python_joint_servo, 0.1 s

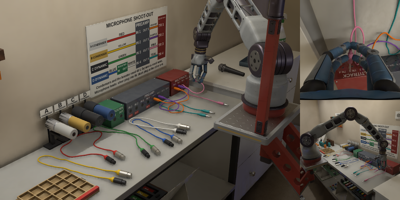R joints 37 57 83 4 42 -124, 715 -373 91, 0 6 -100, 10 99 6, 0, tips 19 -4 147, 18 7 147, -18 12 145, -18 -11 145. Torso joints 549. Base. Camera -308 1360 866, 56 -72 -41, -79 -62 0
arm.servo_j([0.641, 1.002, 1.444, 0.076, 0.735, -2.166])
arm.gripper.move(0.000)
arm.move_thumb(0.019, -0.004, 0.147)
arm.move_index(0.018, 0.007, 0.147)
arm.move_middle(-0.018, 0.012, 0.145)
arm.move_ring(-0.018, -0.011, 0.145)
torso.move(0.549)
base.move(0.000, 0.000, 0.000)

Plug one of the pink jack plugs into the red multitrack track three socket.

arm.servo_j([0.632, 1.050, 1.400, 0.077, 0.733, -2.247])
arm.move_thumb(0.018, 0.016, 0.136)
arm.move_index(0.018, -0.022, 0.131)
arm.move_middle(-0.018, -0.011, 0.134)
arm.move_ring(-0.018, 0.011, 0.134)
